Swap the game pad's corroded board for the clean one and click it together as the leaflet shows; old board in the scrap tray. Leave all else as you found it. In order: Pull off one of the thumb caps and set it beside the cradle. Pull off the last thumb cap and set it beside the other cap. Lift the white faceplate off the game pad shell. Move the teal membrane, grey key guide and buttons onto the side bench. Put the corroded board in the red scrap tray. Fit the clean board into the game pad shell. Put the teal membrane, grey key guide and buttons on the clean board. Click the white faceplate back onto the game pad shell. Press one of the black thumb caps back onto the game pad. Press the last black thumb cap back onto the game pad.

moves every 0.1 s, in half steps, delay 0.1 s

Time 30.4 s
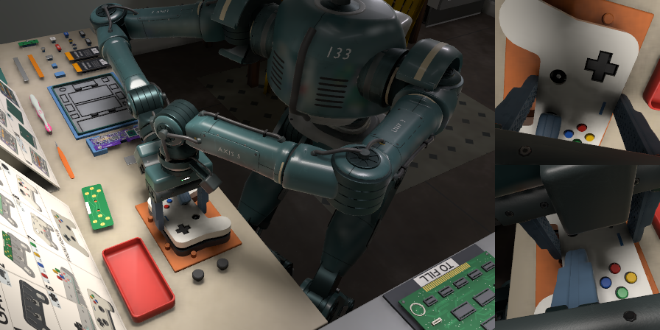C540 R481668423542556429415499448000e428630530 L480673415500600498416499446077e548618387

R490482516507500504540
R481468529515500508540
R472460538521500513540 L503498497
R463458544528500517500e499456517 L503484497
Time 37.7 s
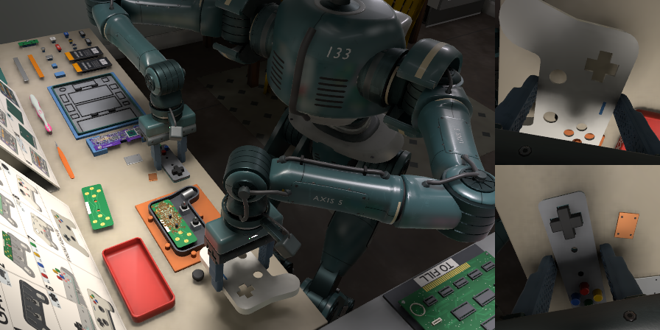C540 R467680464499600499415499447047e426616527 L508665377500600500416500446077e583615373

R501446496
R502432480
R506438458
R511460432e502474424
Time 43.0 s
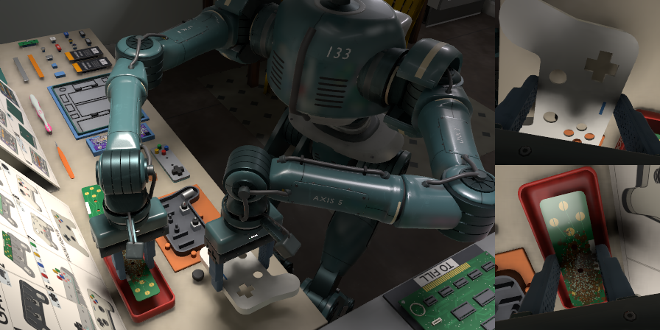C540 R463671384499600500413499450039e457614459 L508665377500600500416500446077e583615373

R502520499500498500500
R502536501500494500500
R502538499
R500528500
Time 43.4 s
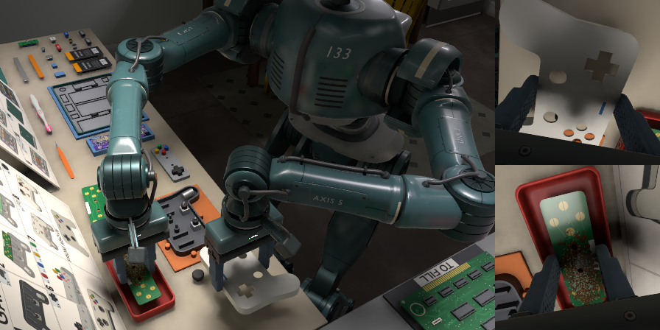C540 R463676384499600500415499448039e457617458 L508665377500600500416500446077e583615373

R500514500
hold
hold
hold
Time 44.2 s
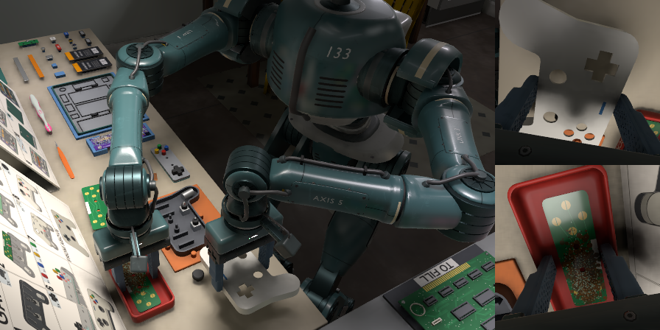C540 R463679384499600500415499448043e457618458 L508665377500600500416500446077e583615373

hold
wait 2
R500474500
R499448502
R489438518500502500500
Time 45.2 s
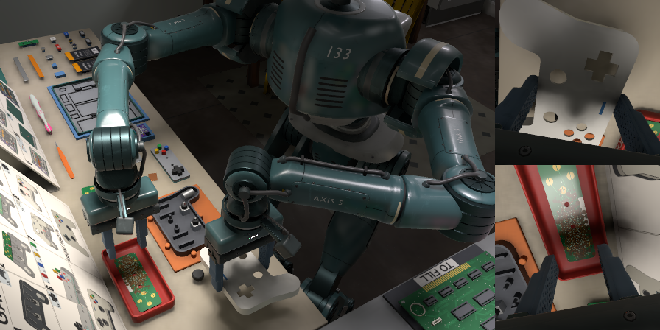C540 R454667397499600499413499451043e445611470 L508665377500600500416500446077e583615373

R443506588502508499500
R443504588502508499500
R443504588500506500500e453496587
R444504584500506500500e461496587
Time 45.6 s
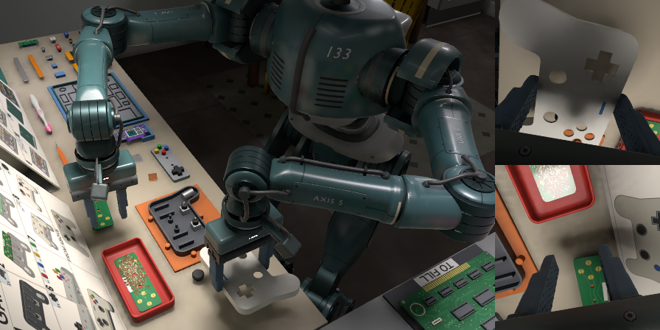C540 R442667415499600499411499455043e434611488 L508665377500600500416500446077e583615373

R447508581502506499500e470498580
R462516560
R477522536502502499500
R490518516
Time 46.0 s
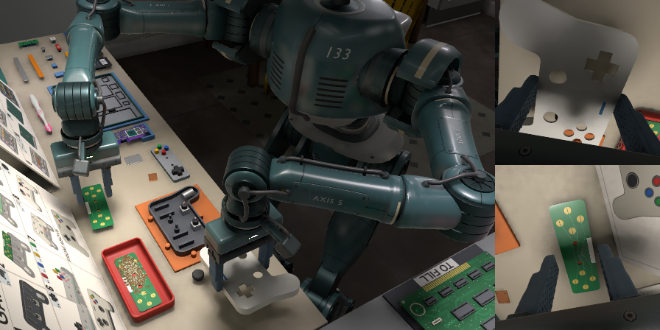C540 R436670426499600499409499457043e429612501 L508665377500600500416500446077e583615373

R495508506500502500500
hold
hold
R502516501500500500504
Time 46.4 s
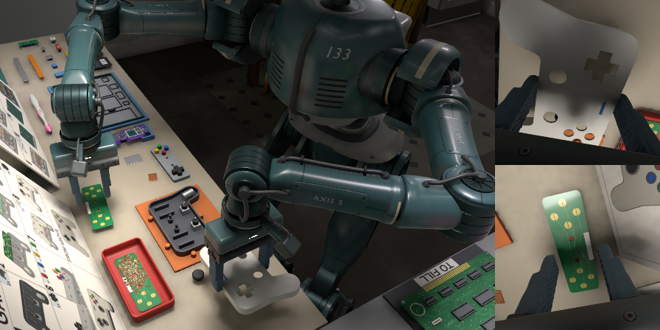C540 R435671427499600499409499458043e429612502 L508665377500600499416500446077e583615373

R505530503500502500500
R505534503
R502524499
hold
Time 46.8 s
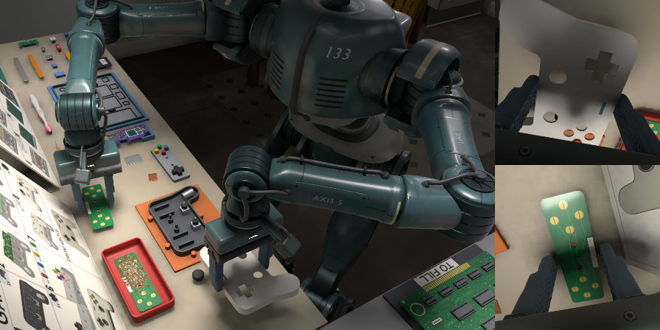C540 R436677427499600499409499459047e428615502 L508665377500600500416500446077e583615373

R500504500
hold
hold
R500500500500500500460
R500500500500500500460
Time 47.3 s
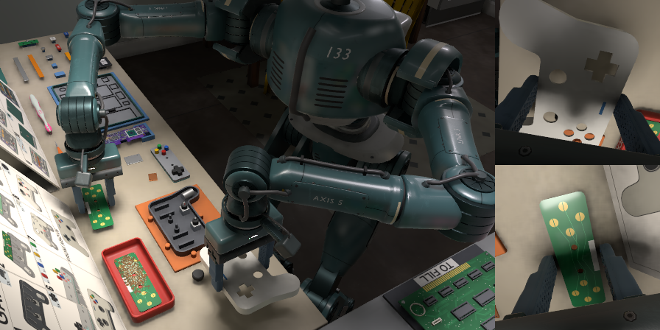C540 R436678427499600499409499459040e428615502 L508665377500600500416500446077e583615373

R500500500500500500460
R500500500500500500490
R500500500500500500490
R500500500500500500490
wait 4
R500474500
R506450498
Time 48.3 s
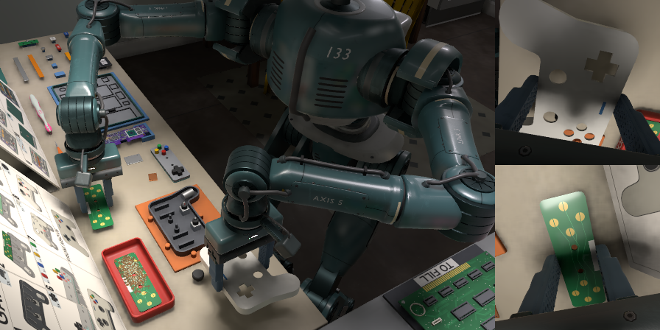C540 R436677427499600499409499459039e428615502 L508665377500600500416500446077e583615373

R530448489500498500500
R561466482500494500500
R584484475500490500500
R592492472500490500500
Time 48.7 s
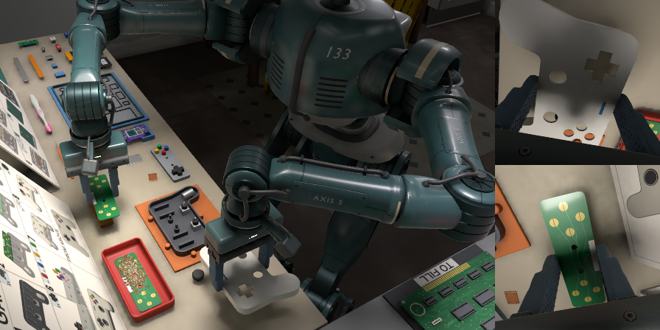C540 R446668424499600499410499456039e430611497 L508665377500600500416500446077e583615373

R596500471502490499500
R594500472502490499500e523494445
R594500472499490498500e527490444
R586502474499492498500
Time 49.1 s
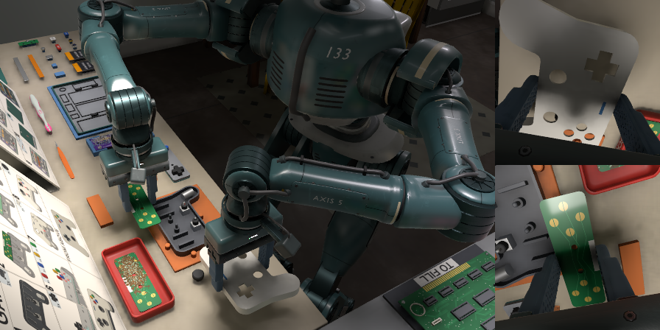C540 R464668418499600500413499450039e435610486 L508665377500600499416500446077e583615373

R563512481500494500500
R536522489
R513518496
hold
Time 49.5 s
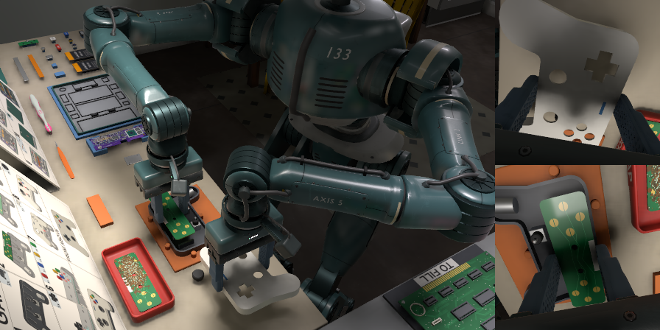C540 R475671415499600500415499447039e438611480 L508665377500600500416500446077e583615373

hold
hold
R500502500
R500504500
R500508500
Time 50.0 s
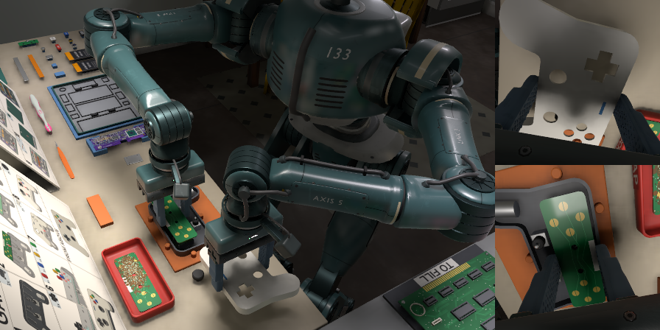C540 R475672415499600500415499447039e438611480 L508665377500600500416500446077e583615373

R500512500
R500514500
R500516500
hold
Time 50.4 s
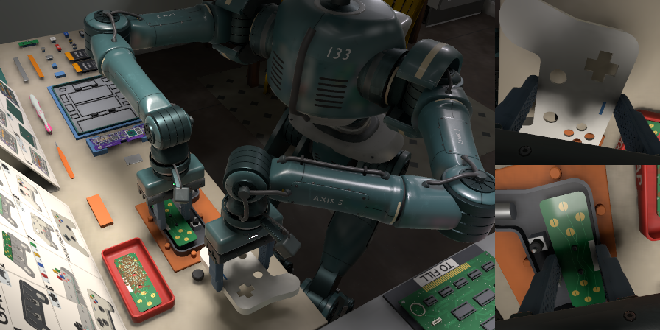C540 R475674415499600500415499447039e438612479 L508665377500600500416500446077e583615373

hold
hold
R500500500500500500510
R500500500500500500508
hold
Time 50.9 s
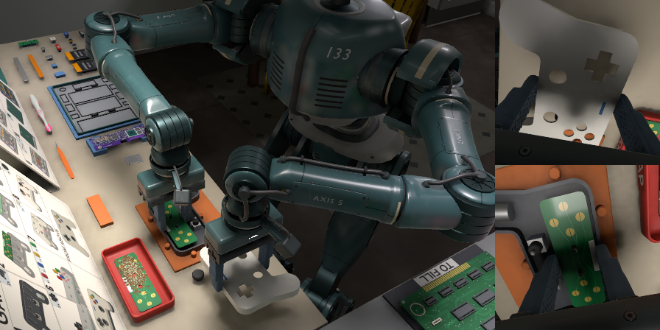C540 R475675415499600500415499447045e438613479 L508665377500600500416500446077e583615373

hold
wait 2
R497474505
R496450516
R492454550
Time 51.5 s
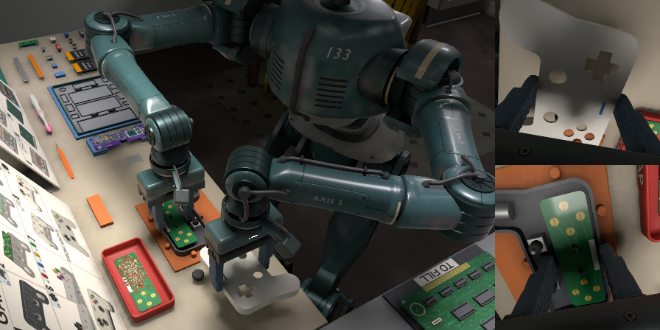C540 R475671415499600500415499447047e437610481 L508665377500600500416500446077e583615373

R486482586
R482500606
R481504610
R483504610
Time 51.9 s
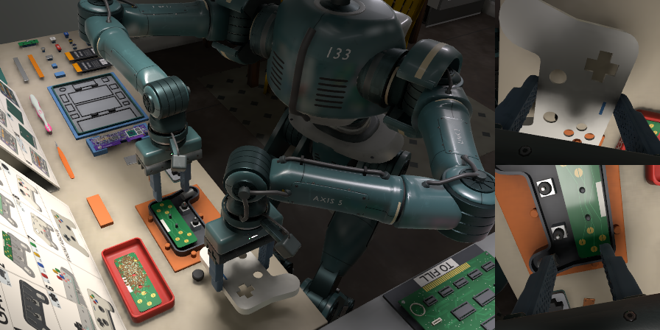C540 R472667433499600499415499447047e430609498 L508665377500600500416500446077e583615373

R483502610
R482502608
R484504601
R488514579e498506584
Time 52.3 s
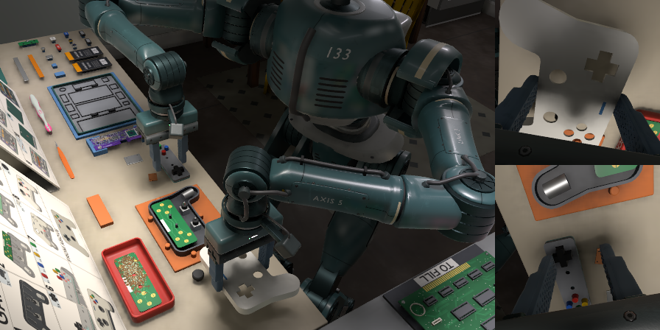C540 R468668458499600499415499447047e426611520 L508665377500600500416500446077e583615373

R492522550
R496518522
R498508509
hold
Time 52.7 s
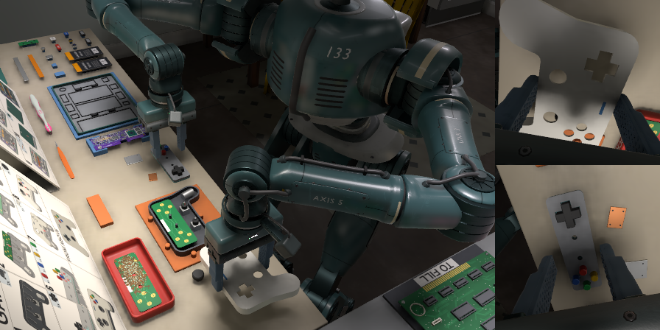C540 R467671464499600499415499447047e427612527 L508665377500600500416500446077e583615373

R500500500
R499504498
R499522498
R500540500
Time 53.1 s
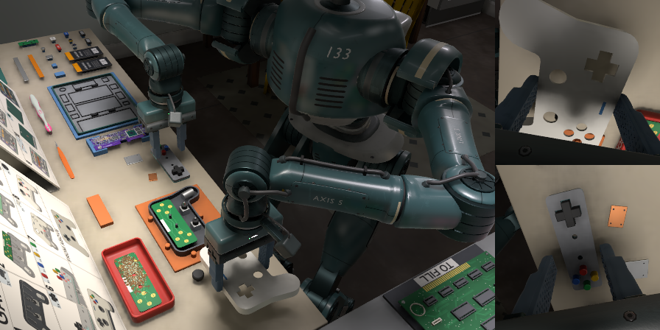C540 R467672464499600499415499447047e427613527 L508665377500600500416500446077e583615373

R500540500
R500532500
R500516500
hold
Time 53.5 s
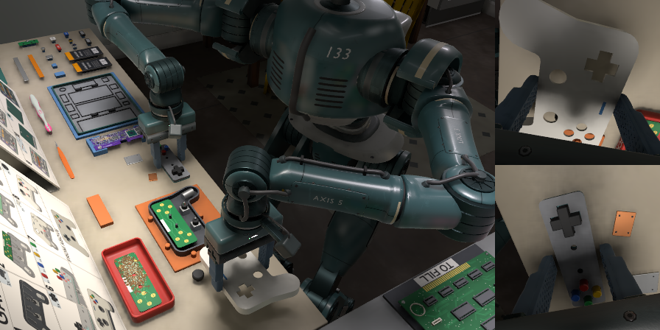C540 R467679464499600500415499447047e426616527 L508665377500600500416500446077e583615373

hold
R500500500500498500460
R500500500500498500460
R500500500500500500460
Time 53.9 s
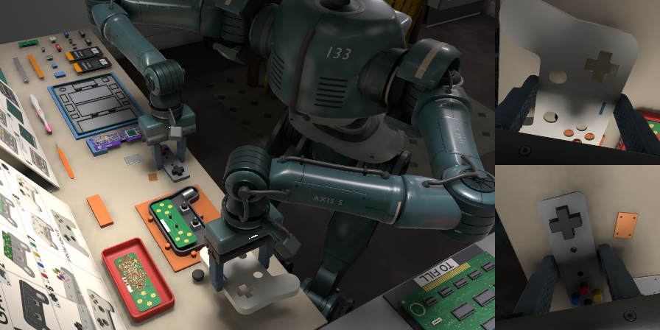C540 R467680464499600500416499446040e426616527 L508665377500600500416500446077e583615373

hold
hold
hold
R500476500
R501452496
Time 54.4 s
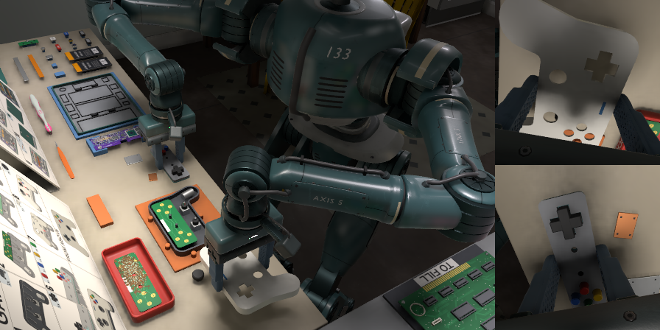C540 R467679464499600500415499447039e426615527 L508665377500600500416500446077e583615373

R503444476
R508456452
R512476428e502476422
R515490410
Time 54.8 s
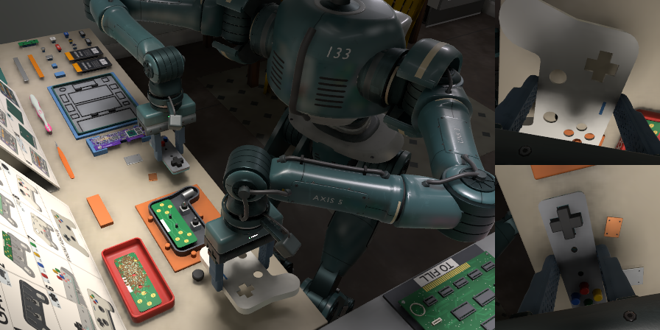C540 R468669458499600500415499447039e426611517 L508665377500600499416500446077e583615373

R515498404
R517500403
R517500403498502501500
R517500403
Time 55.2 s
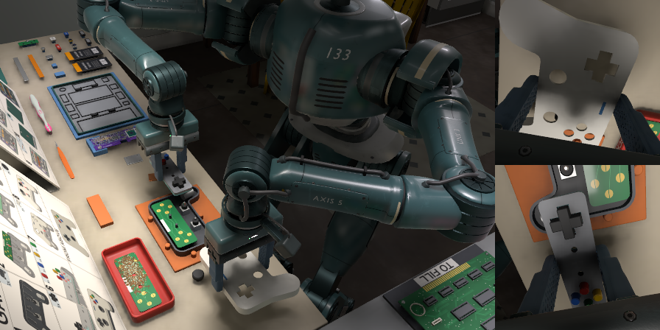C540 R471669438499600500415500447039e430609497 L508665377500600499416500446077e583615373

R515500404
R513502411
R510510430
R507516454
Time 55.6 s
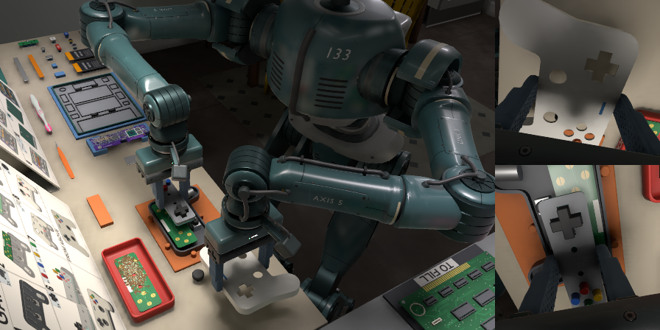C540 R475669419499600500415499447039e437610482 L508665377500600499416500446077e583615373

R502512479
R500506494
hold
hold
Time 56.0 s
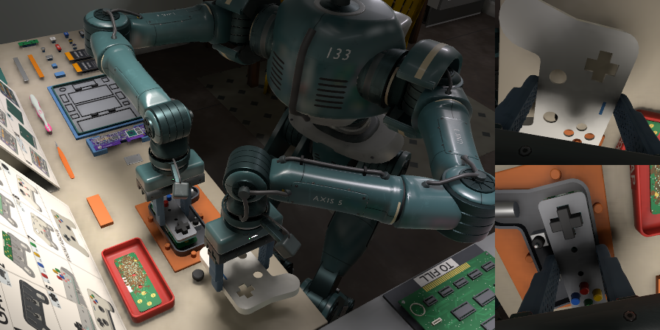C540 R475671415499600500415499447039e438611480 L508665377500600500416500446077e583615373

hold
R500502500
R500508500
R500512500
R500512500
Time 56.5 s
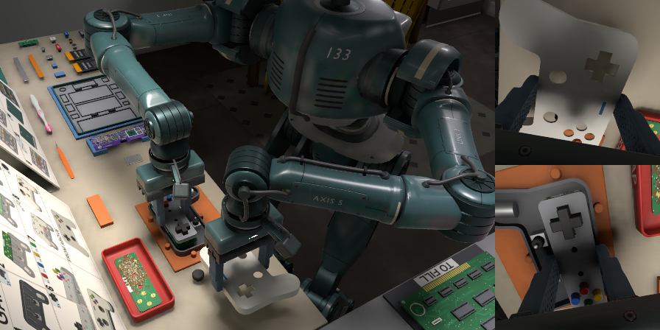C540 R475672415499600500415499447039e438612480 L508665377500600500416500446077e583615373

R500512500
R500508500
hold
hold
